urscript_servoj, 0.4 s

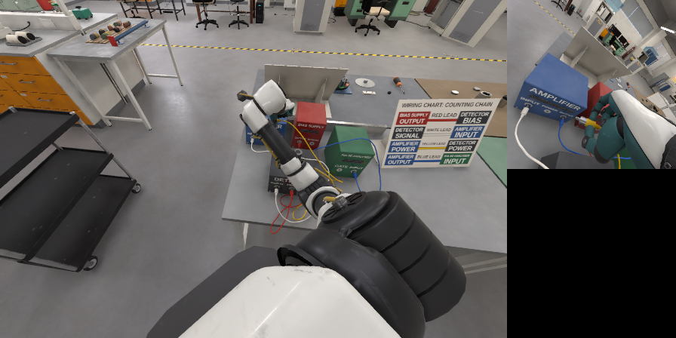R joints 20 31 107 -10 -104 50, 453 -485 1084, 2 -16 -99, 49 -86 15, 2, tips 19 34 107, 20 56 109, 7 45 63, -10 43 55, -22 42 51. Torso joints 441. Base. Head -38 52. Camera 53 -50 1536, 48 -38 -79, -62 -79 0
servoj([0.3537, 0.5395, 1.8640, -0.1686, -1.8124, 0.8783])
rq_move(250)
set_thumb([0.019, 0.034, 0.107])
set_index([0.020, 0.056, 0.109])
set_middle([0.007, 0.045, 0.063])
set_ring([-0.010, 0.043, 0.055])
set_little([-0.022, 0.042, 0.051])
set_torso([0.441])
set_base([0.000, 0.000, 0.0000])
set_head([-0.6648, 0.9075])

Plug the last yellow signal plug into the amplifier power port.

servoj([0.3470, 0.5489, 1.8708, -0.1583, -1.8136, 0.8856])
rq_move(255)
set_thumb([0.020, 0.041, 0.103])
set_index([0.021, 0.048, 0.104])
set_ring([-0.010, 0.043, 0.056])
set_little([-0.021, 0.041, 0.051])
set_base([0.058, 0.043, 0.0001])
